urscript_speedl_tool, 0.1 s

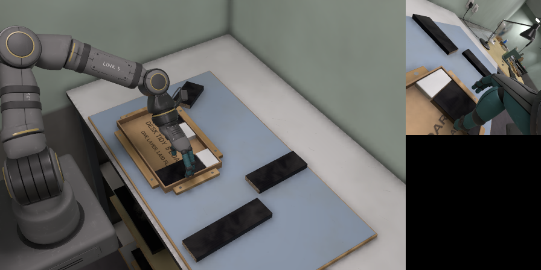R -60 945 865, -1 100 -1, 52 0 -85, 69, tips 13 -2 105, 18 80 105, 4 80 105. Base. Camera 1007, -1 70 71, 100 1 0

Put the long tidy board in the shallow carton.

speedl(in_tool([0.181, 0.107, -0.042, 0.00, 0.00, 0.00]), a=5)
rq_move(38)
set_thumb([0.000, 0.000, 0.000])
set_index([0.000, 0.000, 0.000])
set_middle([0.000, 0.000, 0.000])
set_base([0.000, 0.000, 0.00])
